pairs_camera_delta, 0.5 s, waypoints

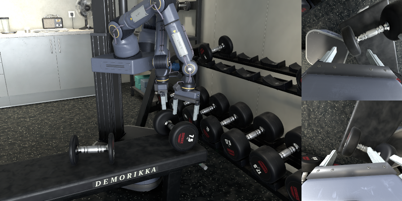R 160 66 1303, -7 96 28, -80 -22 56, 99. L 74 15 1465, 10 93 34, -12 35 -93, 97. Camera 1096, -2 -95 -31

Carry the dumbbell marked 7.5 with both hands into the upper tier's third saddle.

R: position x=-5 y=+70 z=+19 rotation rx=+0.0 ry=+0.1 rz=+0.0 | L: position x=+8 y=+67 z=+23 rotation rx=-0.1 ry=+0.0 rz=+0.0
